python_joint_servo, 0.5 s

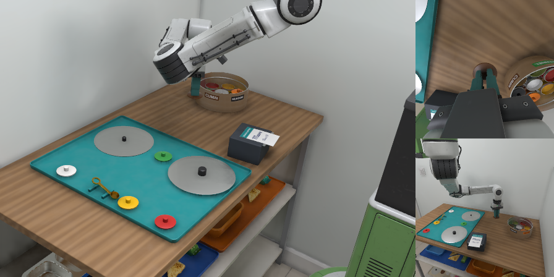R joints -38 54 93 99 -54 -93 -101, 716 -153 116, -1 0 -100, 63 -78 -1, 12. Torso joints 564. Base. Camera -203 1237 893, 45 -74 -50, -82 -56 10
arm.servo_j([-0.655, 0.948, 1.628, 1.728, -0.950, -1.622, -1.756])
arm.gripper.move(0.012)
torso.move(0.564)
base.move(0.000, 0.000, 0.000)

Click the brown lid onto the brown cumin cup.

arm.servo_j([-0.276, 0.937, 1.480, 1.525, -0.934, -1.617, -1.882])
arm.gripper.move(0.007)
